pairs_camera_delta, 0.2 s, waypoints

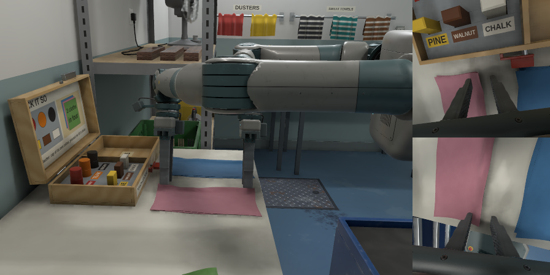R 110 118 938, -3 100 5, 6 -5 100, 40. L -109 111 952, -3 100 5, 6 -5 100, 40. Base. Camera 426, 1 -95 -31

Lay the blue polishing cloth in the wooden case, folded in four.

R: position x=+0 y=-11 z=-2 | L: position x=+0 y=-12 z=-2 rotation rx=+0.0 ry=+0.0 rz=+0.1
